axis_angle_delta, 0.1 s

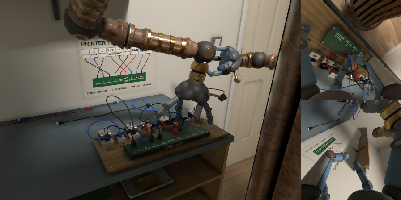R 582 -290 253, 33 94 0, 0 0 100, 24, tips 0 -22 179, 146 0 157, 0 22 179, -144 0 159. L 414 -77 54, 0 23 -97, -100 1 0, 5, tips 0 11 178, 139 0 161, 0 -13 178, -142 0 159. Base. Camera -176 386 451, 82 -44 -37, -47 -88 1

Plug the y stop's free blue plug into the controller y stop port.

right position: 0.0 0.0 0.0; gripper: 2.4; thumb: 0.0 0.0 -0.1; index: 0.0 0.0 0.0; middle: 0.0 0.0 -0.1; ring: -0.2 0.0 -0.2
left position: 0.0 0.0 -0.7; rotation: -0.81 -0.55 -0.19 0.1; gripper: 0.0; thumb: 0.0 -3.1 -2.5; index: 0.1 0.0 -0.1; middle: 0.0 4.3 -3.9; ring: 0.0 0.0 0.0
base: 0.0 0.0 0.0
